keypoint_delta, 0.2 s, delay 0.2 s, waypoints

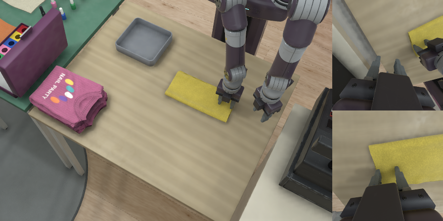R 244 1278 734, 1 100 1, -90 0 43, 40. L 343 1155 619, 0 100 1, -43 -1 90, 41. Base. Camera 1300, 0 88 48, 100 0 0

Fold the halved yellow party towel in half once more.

R501504500499501499499500499 L500500501500500499500500499 B500501500
